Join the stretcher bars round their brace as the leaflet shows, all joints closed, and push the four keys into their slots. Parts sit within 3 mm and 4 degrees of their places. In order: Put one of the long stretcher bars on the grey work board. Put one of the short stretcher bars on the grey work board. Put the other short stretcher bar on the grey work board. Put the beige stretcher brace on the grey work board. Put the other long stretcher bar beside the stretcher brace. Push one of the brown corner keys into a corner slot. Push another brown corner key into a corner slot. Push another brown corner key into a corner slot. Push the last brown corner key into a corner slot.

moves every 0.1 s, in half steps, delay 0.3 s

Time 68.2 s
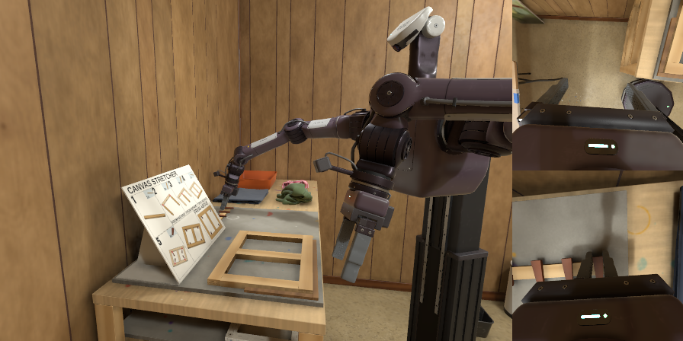C509 R459606590468595506519500598018e547508559 L536560358468594486516519597110e616494323

R521444458500496500500
R537462426500492500500
R547478408500492500500
R550492402500492500500
R548498402500492500500
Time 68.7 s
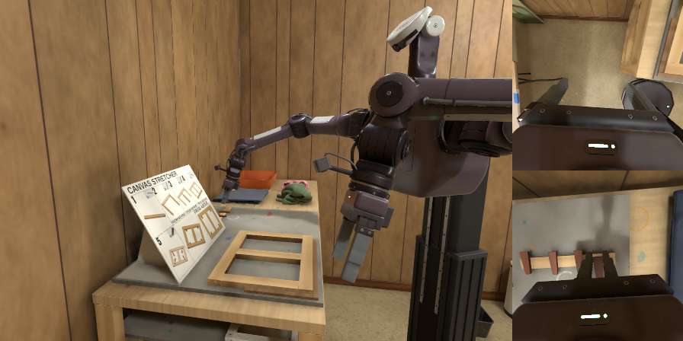C509 R462596583468594505517500599018e552503564 L536560358468594486516519597110e616494323

R550500402499492498500
R552500403498492499500
R556500404500492500500
R557498407500492500500
R557498407498492499500
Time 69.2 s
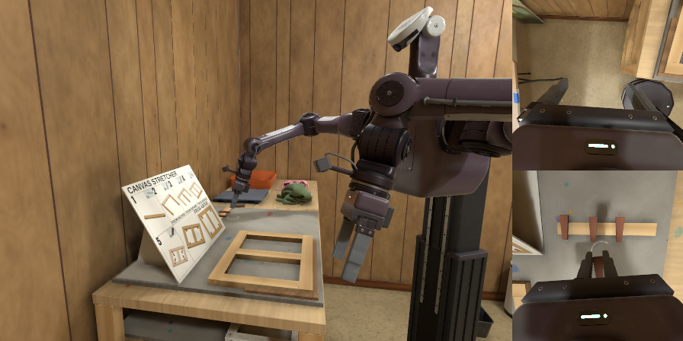C509 R475595557467595503509500600018e564502573 L536560358468594486516519597110e616494323

R557500407498492499500
R559500409500492500500
R561500410501492498500e476494489
R561498410501492498500e469492484
R562498412500492500500e466492481
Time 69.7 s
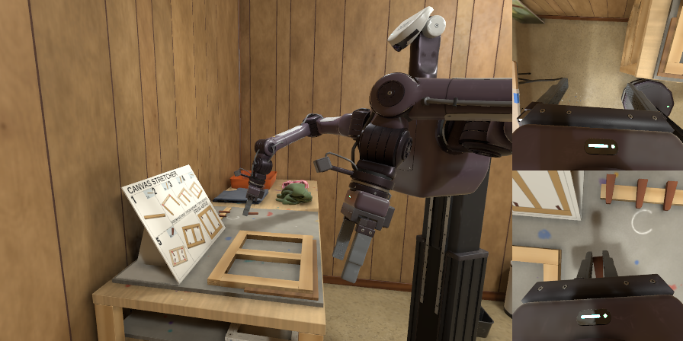C509 R490595531467594500502500600018e568503574 L537560358468594486516519597110e616494323

R566500413498492499500e460492480
R566498413498492499500
R566498413500492500500
R568500414500492500500
R567504418500492500500
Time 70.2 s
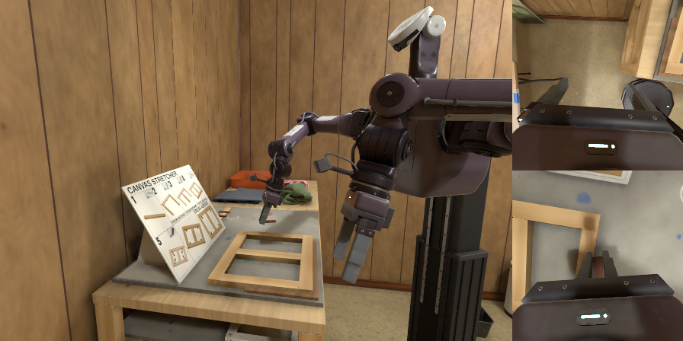C509 R508595506467595498494500600018e561501571 L536560358468594486516519597110e616494323

R557520429500494500500e433502432
R544538444499494498500e443510439
R524546470e470520462
R510544495500498500500e486520483
R503526503
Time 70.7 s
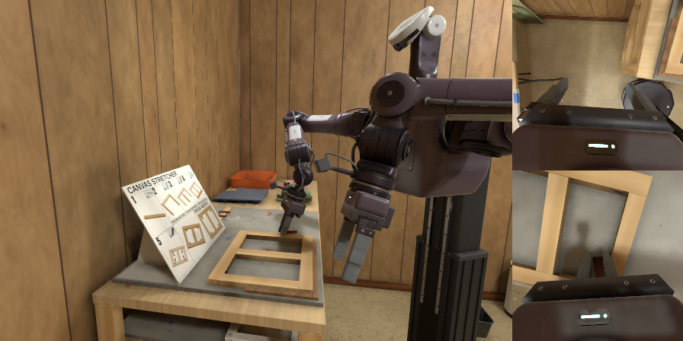C509 R524598484467594496487500599018e544501556 L536560358468594486516519597110e616494323

R501508502
hold
hold
hold
hold
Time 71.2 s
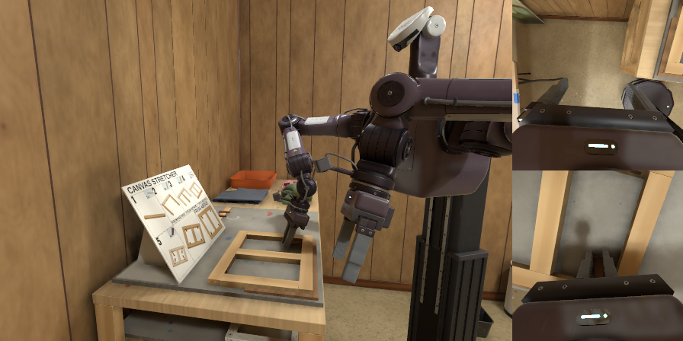C509 R526606482468595495486500599018e539504551 L537560358468594487516519597110e616494323

R501500502
R501500504
hold
hold
hold
R504500501
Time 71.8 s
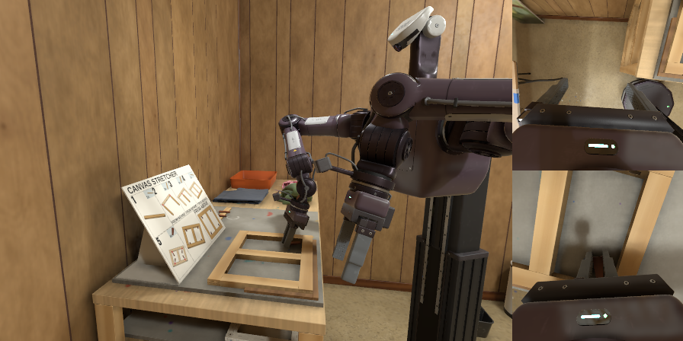C509 R526606482468595495486500599018e539504551 L536560358468594487516519597110e616494323

R510502501500498500500
R516502503
R518500503
R522498504
R525498506
R525498506
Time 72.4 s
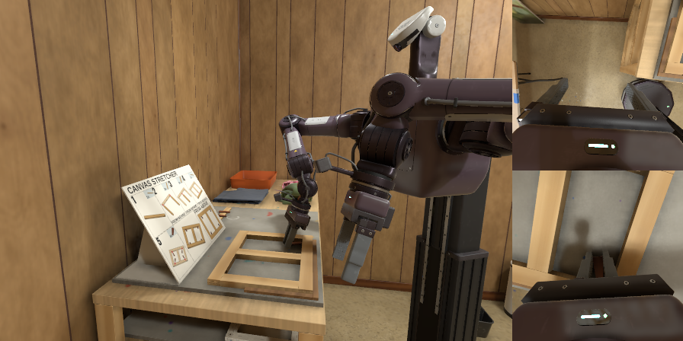C509 R527606482468595495485500599018e540505552 L536560358468594487516519597110e616494323

R525500506
R520500504
R516500503
hold
R508500502
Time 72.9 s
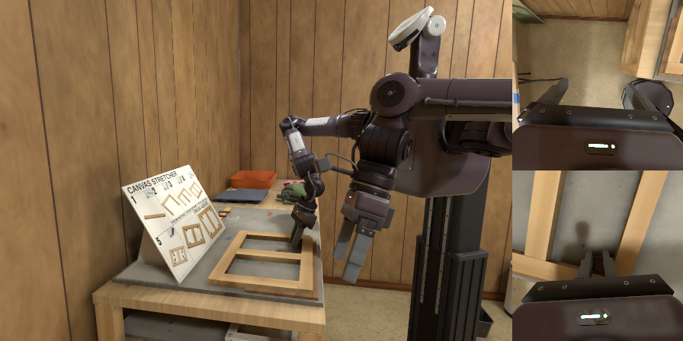C509 R533606483468595495485500599018e540506552 L537560358468594487516519597110e616494323

hold
hold
R508498502500498500510
R508500502500498500507
R508500502
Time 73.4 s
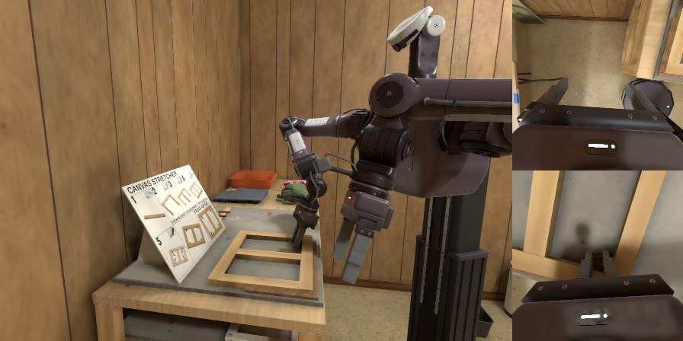C509 R534606483467594495485500599018e540506552 L536560358468594487516519597110e616494323

hold
hold
hold
hold
hold
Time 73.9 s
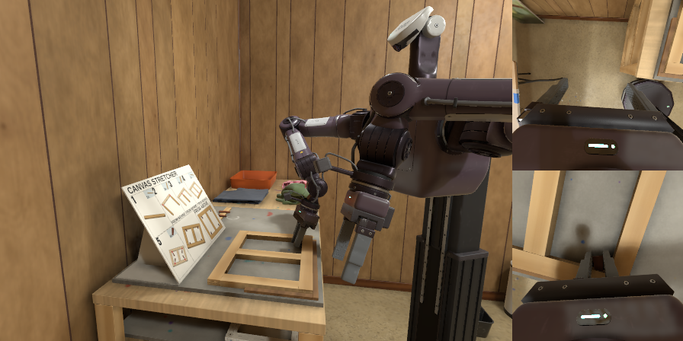C509 R535606484467594495484500599025e541506553 L536560358468594487516519597110e616494323

hold
R496470501
R486444506500502500509
R465448527500506500500
R443462552500508500500
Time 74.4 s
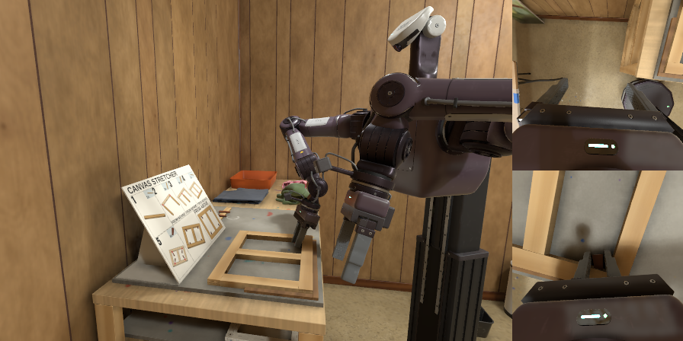C509 R535606484467594495484500599025e541506553 L536560358468594487516519597110e616494323

R429478568500508500500
R427494576500508500500
R427500576500508500500
R427498574499510502500e542498527
R429498577499510502500
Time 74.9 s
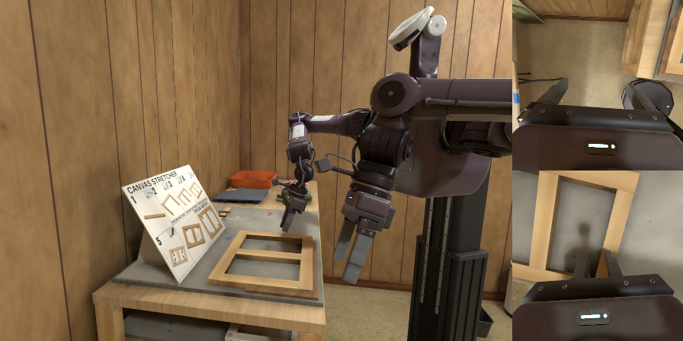C509 R523595493467594496489500599034e552501565 L537560358468594487516519597110e616494323

R431498577502508501500
R431498577502508501500
R432498580499508502500
R435500583499510502500
R435498583501510502500
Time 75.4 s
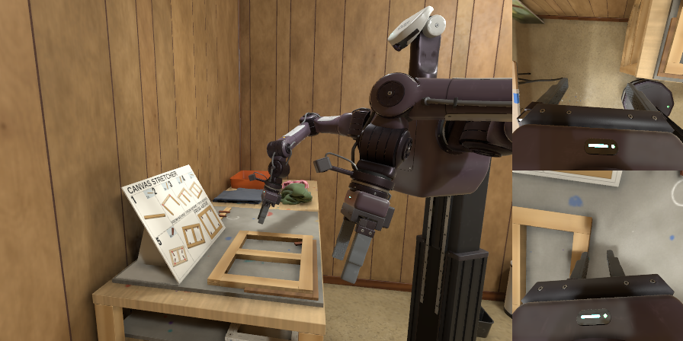C509 R502595515467594499497500600034e564502573 L536560358468594487516519597110e616494323

R438498582501508502500
R438498582499508502500
R441496585499508502500e479494487
R442496587501508502500e474490484
R442496587501510502500
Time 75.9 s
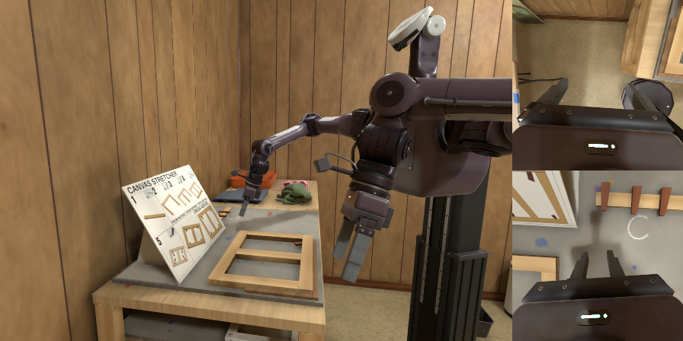C509 R484595537466594502506500600034e566502573 L536560358468594486516519597110e616494323

R447498586501510502500
R450498581501508502500
R455498574501506502500
R469508553500506500500
R484518533500504500500
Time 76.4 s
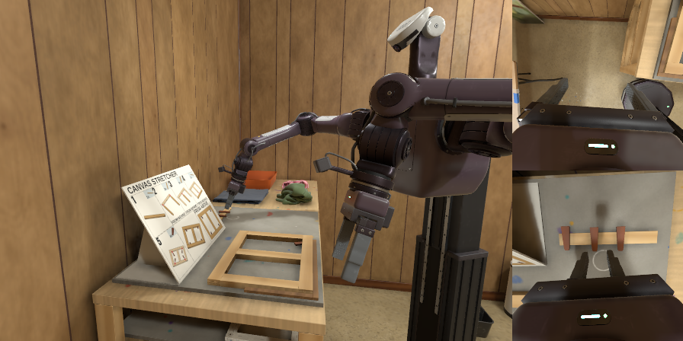C509 R467595562466594505514500599034e559501570 L536560358468594486516519597110e616495323

R494512513501502502500
hold
hold
R502496499
R501500498
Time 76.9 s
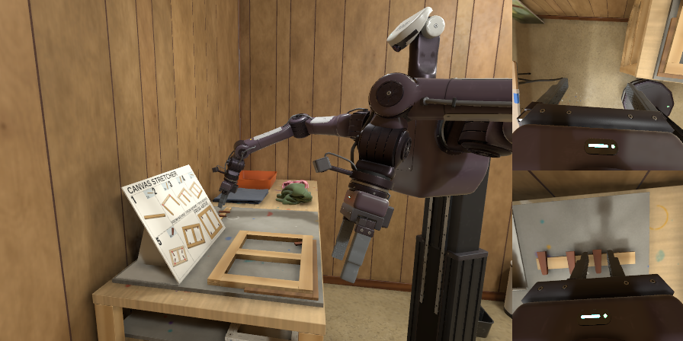C509 R459598575465594506518500598034e552503565 L536560358468594486516519597110e616495323

R499512498
R494524498
R492528500
R492526500
R496518501
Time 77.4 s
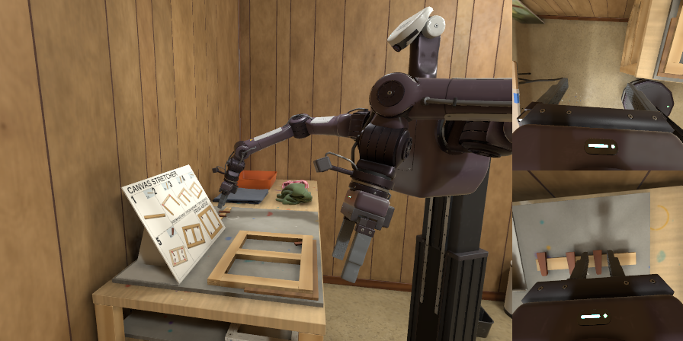C509 R458599575465593507519500598034e552503564 L536560358468594486516519597110e616494323

R500508500
hold
hold
R502496499500502500466
hold
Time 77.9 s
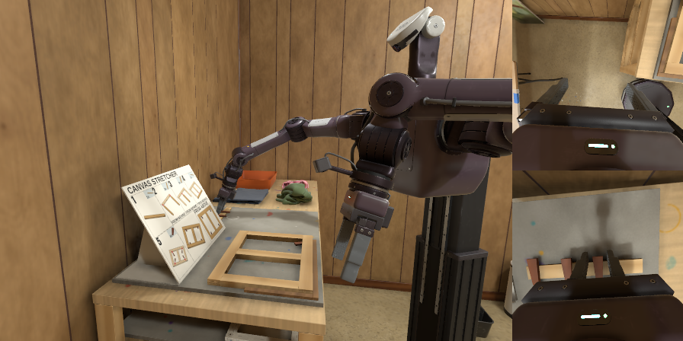C509 R456606575465593507519500598034e548507561 L536560358468594486516519597110e616494323

hold
hold
hold
hold
hold
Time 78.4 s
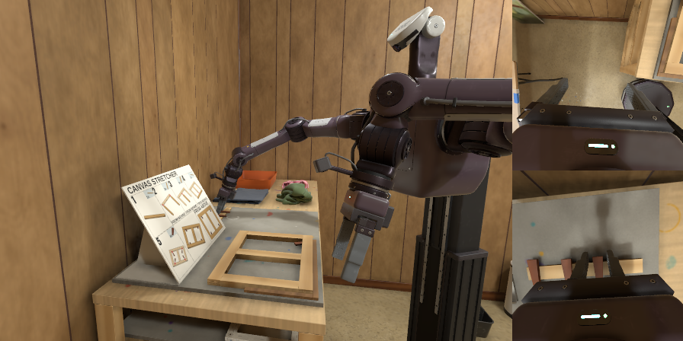C509 R456606575465593507519500598026e548507560 L536560358468594486516519597110e616494323

hold
R502498499
hold
R505498497
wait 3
R503466497
R504436493
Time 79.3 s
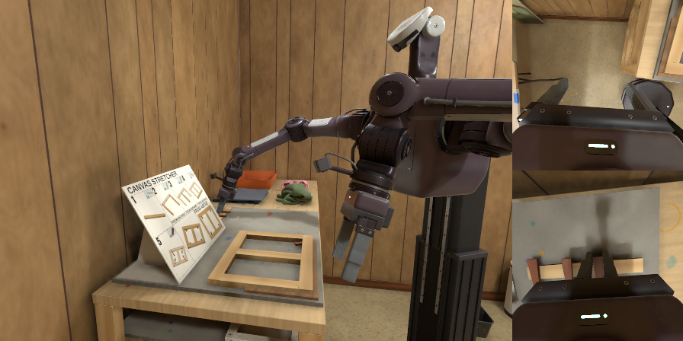C509 R456606575465593507519500598018e548507561 L536560358468594486516519597110e616494323

R514418475500504500500
R525418451500506500500
R533440426500506500500e521474515
R540470408501506498500
R543490400501506498500
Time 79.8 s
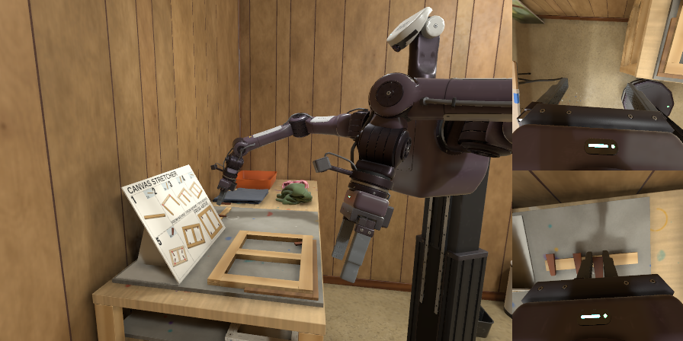C509 R458592571465593507521500598018e552502564 L536560358468594486516519597110e616495323

R543498398500506500500
R545498399500506500500
R547498399500506500500
R547500399500506500500
R543498398498506499500e464490473
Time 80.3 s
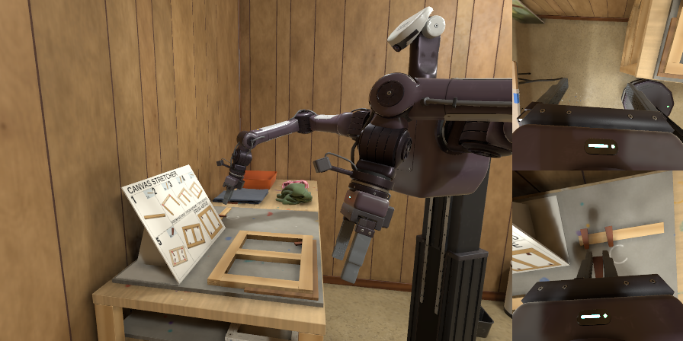C509 R468587545465593510527500596018e557499568 L536560358468594486516519597110e616495323

R543498400499506498500e457486464
R545500401501506498500e456488460
R545500401500506500500e450494451
R545498401500506500500e450490445
R545498401500506500500
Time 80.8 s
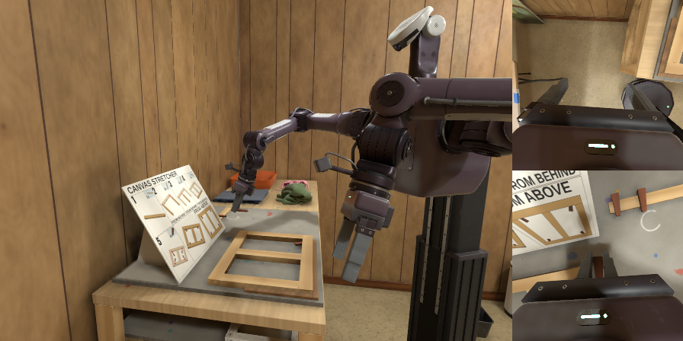C509 R480586517467594512533500595018e551497563 L536560358468594486516519597110e616494323

R545498401500506500500
R545500399498506499500e447478411
R545500399498506499500e451464398
R545498401500506500500e458466389
R544498403500506500500e468468384
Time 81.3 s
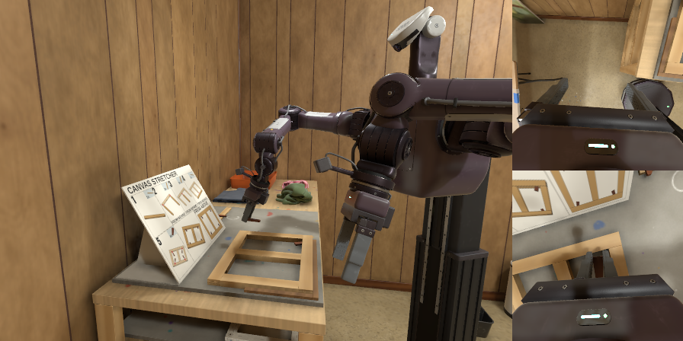C509 R492587489467593514538500593018e537495547 L537560358468594486516519597110e616494323

R544498403500506500500e478478387
R544498403500506500500e488478386
R544500403498506499500e501476379
R542502402498506499500e509486380
R543512406500506500500e511508393
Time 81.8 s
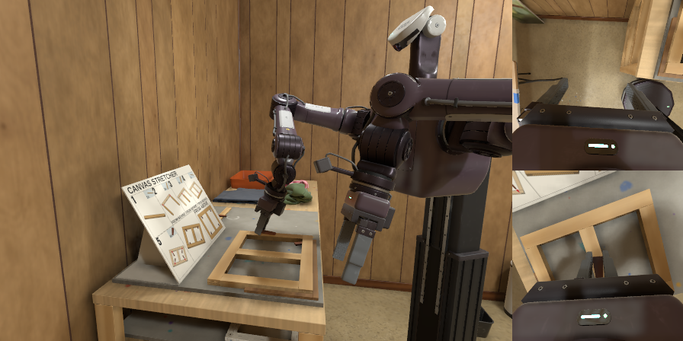C509 R504587461468593516543500590018e527486517 L537560358468594487516519597110e616494323

R541530414500506500500e516522398
R529556438498506499500e515538417
R517576465498506499500
R507570490
R502552501
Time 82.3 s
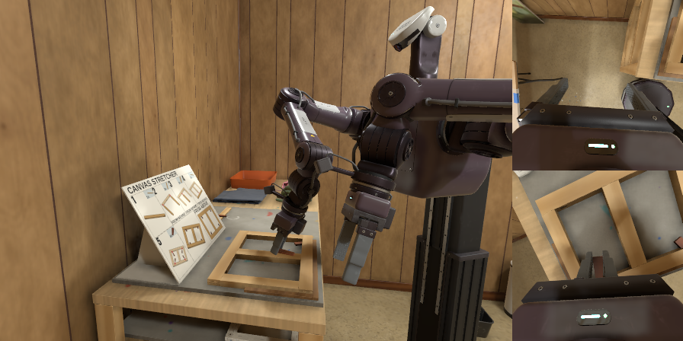C509 R515592435469593518549500587018e529485486 L537560357468594487516519597110e616494323

R501526502
hold
hold
R501498502
hold
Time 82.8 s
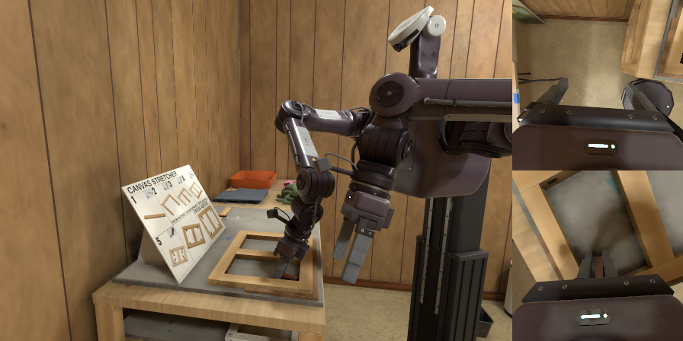C509 R516606432470594518551500586018e530496477 L536560358468594487516519597110e616494323

hold
R501500504
R500500506
hold
hold
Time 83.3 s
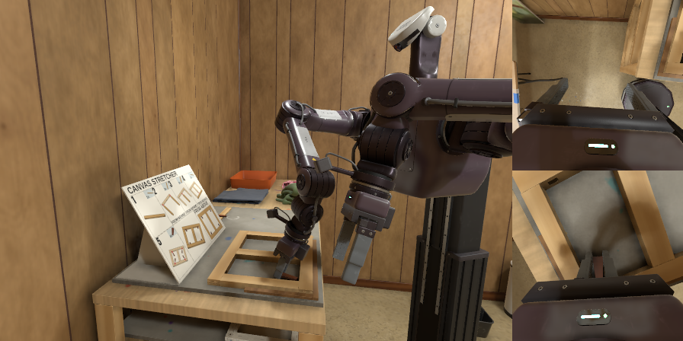C509 R516606432470594518551500586018e530496477 L536560358468594487516519597110e616494323

R506500502500502500500
R510500501
R513500498499502502500
R516500494
R519498491
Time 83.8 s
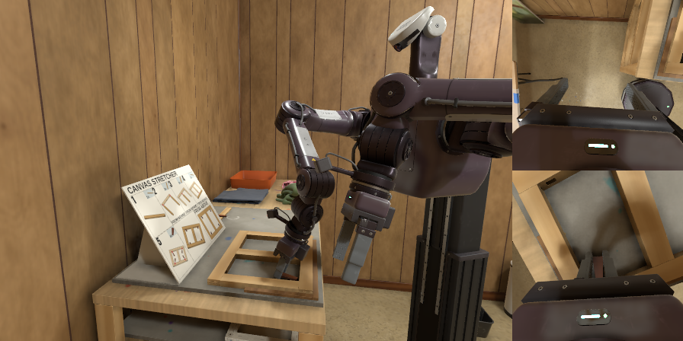C509 R517606433470594518551500586018e530496478 L537560358468594487516519597110e616494323

R522498490
R522500490
R522498490
R517498493
R512500495
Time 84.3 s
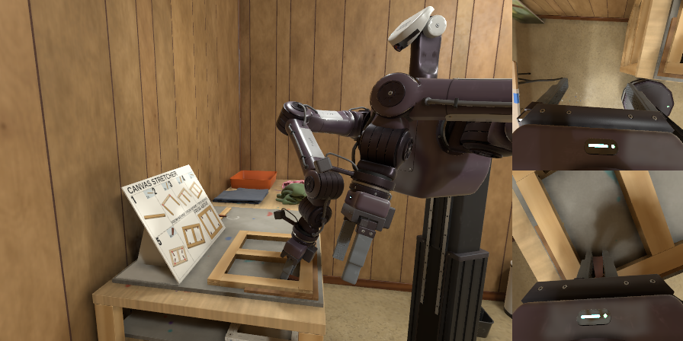C509 R521606430469593518552500586018e531497475 L537560358468594487516519597110e616494323

R509498498
hold
hold
hold
R507498498499500498510
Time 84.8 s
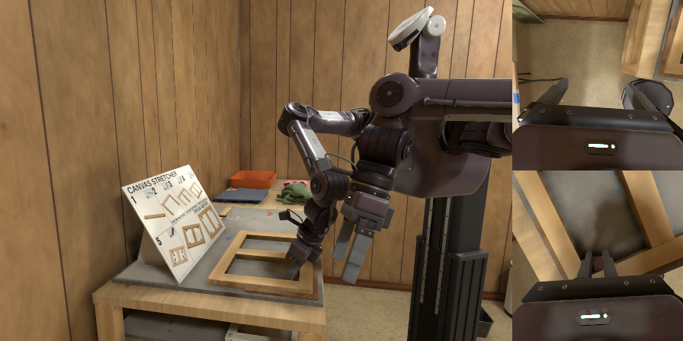C509 R524606429469593519552501585018e532497472 L536560358468594487516519597110e616494323

R507498498499500498507
hold
hold
hold
R501500504
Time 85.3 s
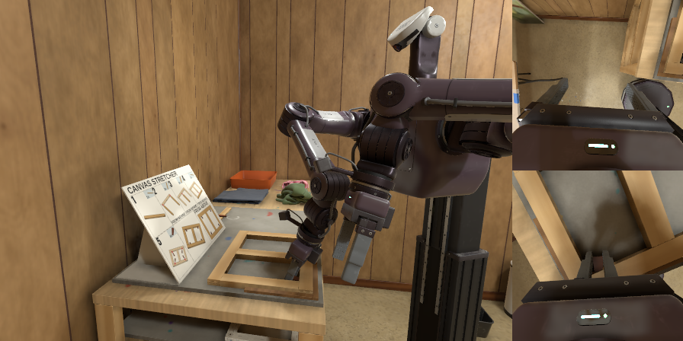C509 R524606428469593519552500585022e532497472 L536560358468594487516519597110e616494323

hold
hold
hold
R501498502
hold
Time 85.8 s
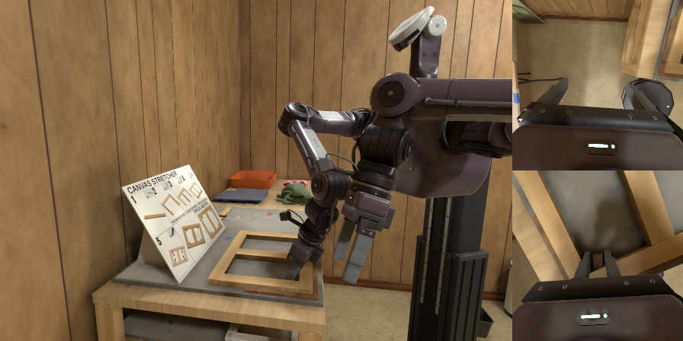C509 R525606428469593518552500585025e532498472 L537560358468594487516519597110e616494323

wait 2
R496470505500498500500
R490438512500498500509
R483422530501496498500e492438539
R474420551499494498500e496416553
R467440574499494498500e495428572
R465468594501494498500e490456589
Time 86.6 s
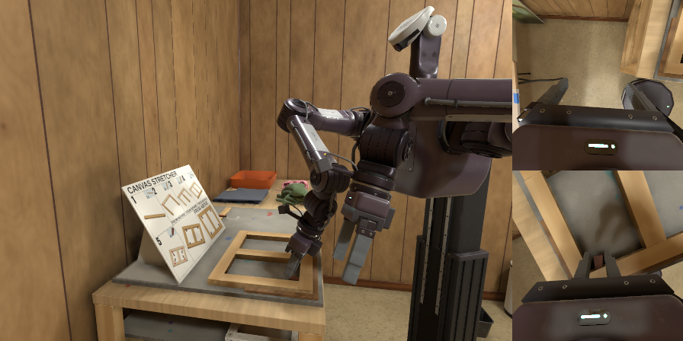C509 R523600429469593518551500586025e532493475 L536560357468594487516519597110e616494323

R465486602501494498500e484488602
R463496602499494498500
R463500604499494498500
R463498602501494498500
R462498599501494498500e512514612
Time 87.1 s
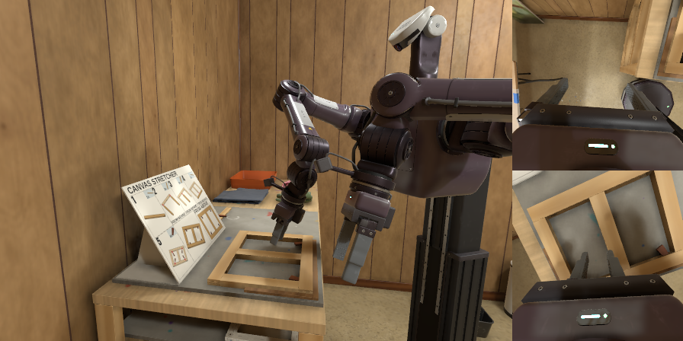C509 R514586450470594516546500589034e529478498 L537560358468594487516519597110e616494323

R459500601499494498500e519534618
R457500602501494498500e527540617
R457500602501492498500e536534603
R455500599500492500500e542532590
R454498597500494500500e545534580
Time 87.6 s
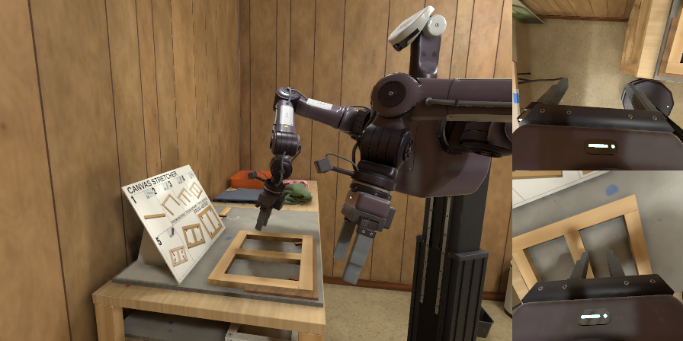C509 R503587477472595513541500591034e532481530 L537560357468594487516519597110e616494323

R452498596501494498500e542536567
R450498596499494498500
R449498593498494499500e535524542
R447498593500492500500e528524531
R447498593500492500500
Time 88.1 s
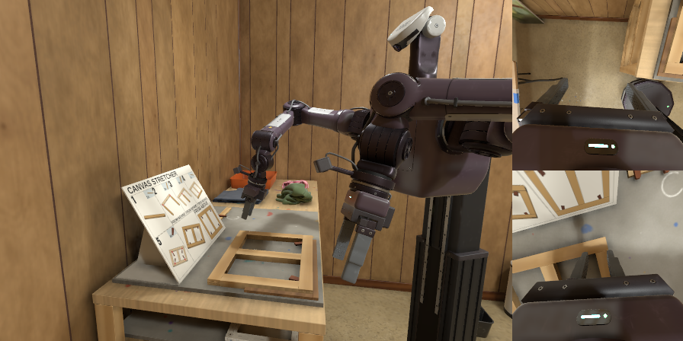C509 R490587505472595511534499594034e544490555 L537560358468594487516519597110e616494323

R447498593500494500500
R446498590501494498500
R442496587501492498500
R442496587500492500500
R444502588500494500500
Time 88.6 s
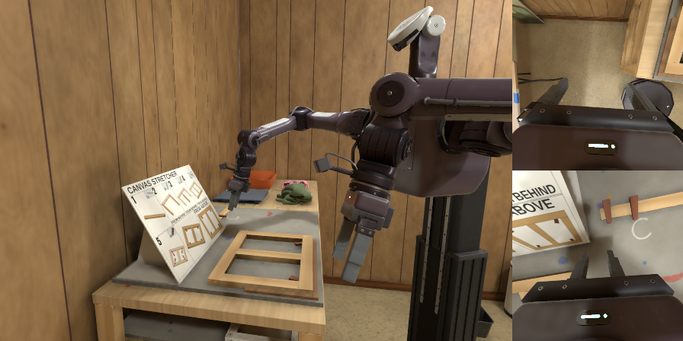C509 R474587531473596508528500596034e552495564 L536560358468594487516519597110e616494323

R451520579498494499500
R462538564500494500500
R478548537500496500500
R492544514
R499524502501498502500
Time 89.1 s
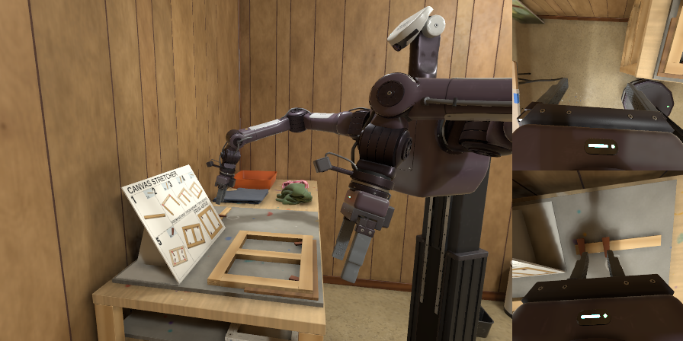C509 R459589555475597505522500598034e547497559 L536560358468594486516519597110e616494323

hold
R505498497
hold
hold
hold
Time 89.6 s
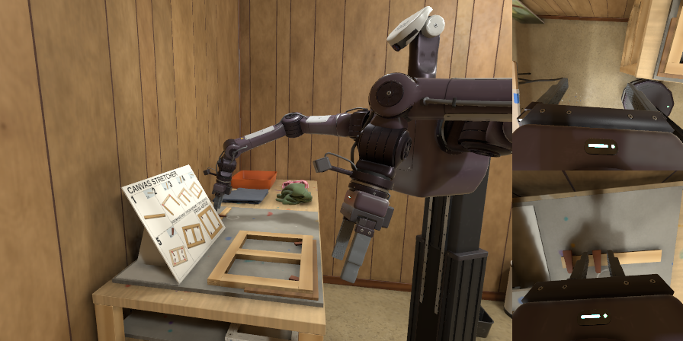C509 R455598561475597505519500598034e543502556 L536560358468594486516519597110e616494323

hold
R504496495
hold
hold
hold
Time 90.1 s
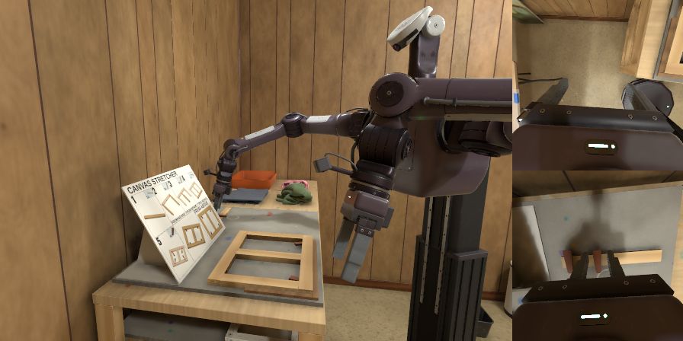C509 R455598560474597505519500598034e543502556 L536560358468594486516519597110e616494323

R500512500
R498528499
R496532501
R494530500
R496520499
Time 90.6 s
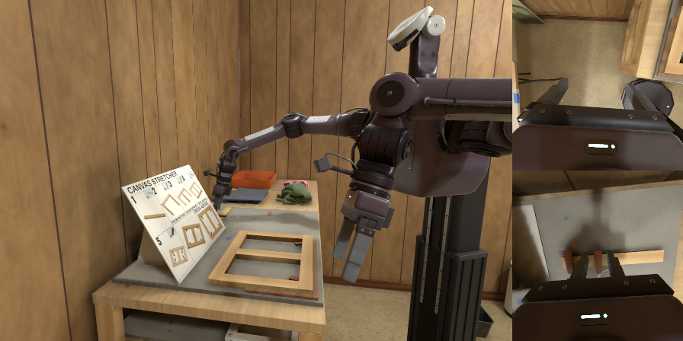C509 R455600560474597505519500598034e542502555 L537560358468594486516519597110e616494323

R501508498500500500500
hold
R504498499
R504498499500500500466
hold
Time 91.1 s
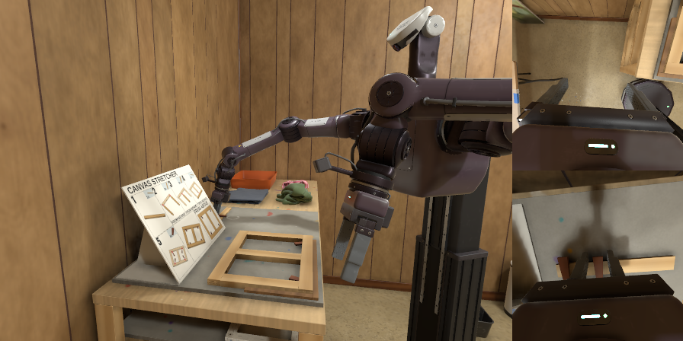C509 R453606560475597505519500598034e540506552 L536560358468594486516519597110e616494323

hold
hold
hold
hold
hold
hold
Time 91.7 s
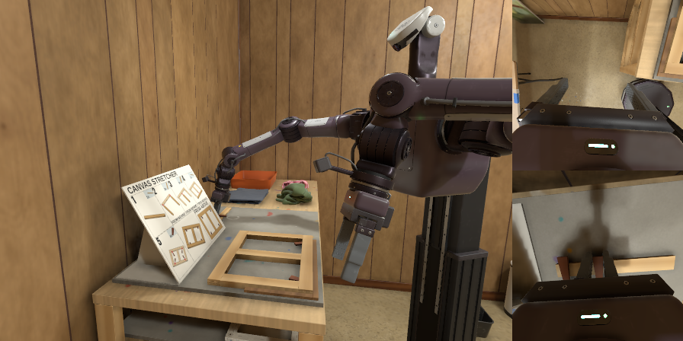C509 R453606560475597505519500598018e540507552 L536560358468594486516519597110e616494323

hold
hold
hold
R504496499
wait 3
R504472499
R504444499
R502420501
R502406499
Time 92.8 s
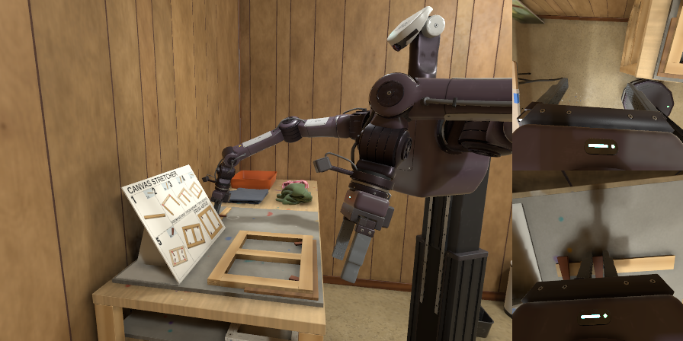C509 R453606560475597505519500598018e540506552 L536560358468594486516519597110e616494323

R504400499
R502402499
R502408499
R503416497
R502430499
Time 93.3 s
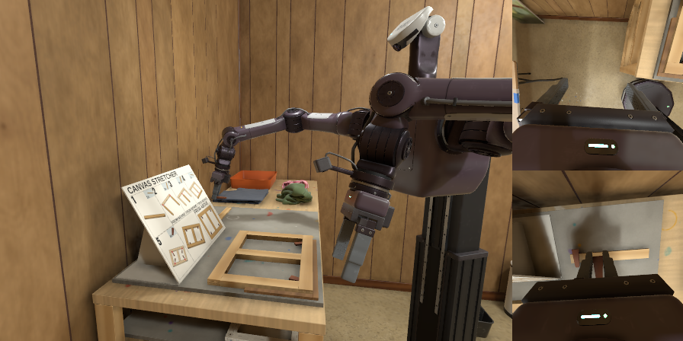C509 R453582560474597505519500598018e544497556 L537560358468594486516519597110e616494323

R502448499
R502474499
hold
hold
R504498499
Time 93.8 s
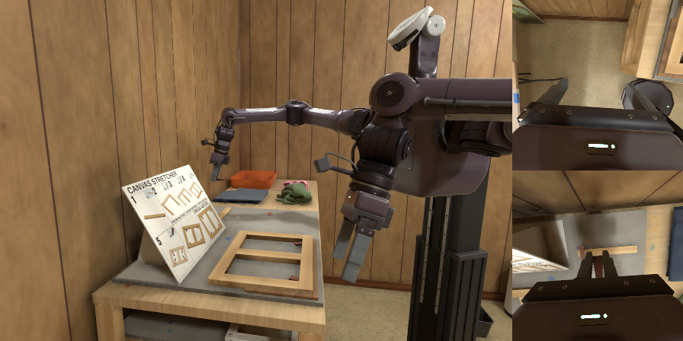C509 R453563560474597505519500598018e545490557 L536560358468594486516519597110e616494323

hold
B501504496
B505514484
B511528469
B517540455
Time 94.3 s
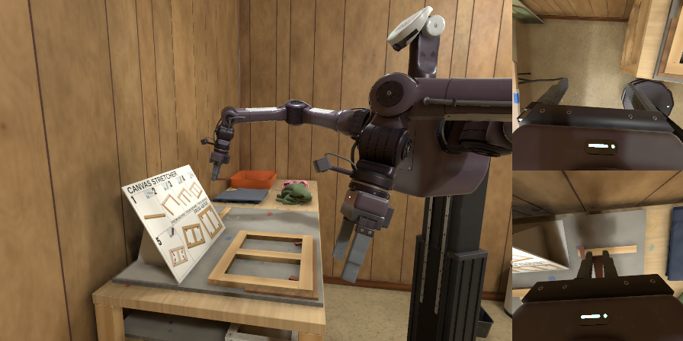C509 R453563560475597505519500598018e545489556 L536560358468594486516519597110e616494323

B520547448
R500496492 B520549446
B519546450
B515537459
B510523473
